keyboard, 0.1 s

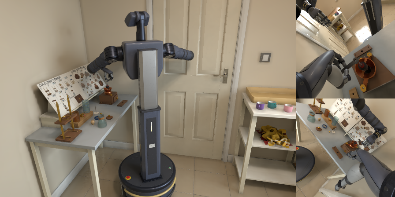R -40 493 1904, 0 100 0, -99 0 -11, 96, tips 15 -12 123, 21 106 124, 4 106 125, -13 107 122, -28 104 102. L -412 573 2002, 3 100 -1, -97 3 25, 2, tips 19 -34 107, 19 -56 108, 6 -45 63, -10 -43 56, -22 -42 51. Base. Camera 1541, -1 36 93, 100 3 0

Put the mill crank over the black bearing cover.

L> a2 f3 i1 j1 x1
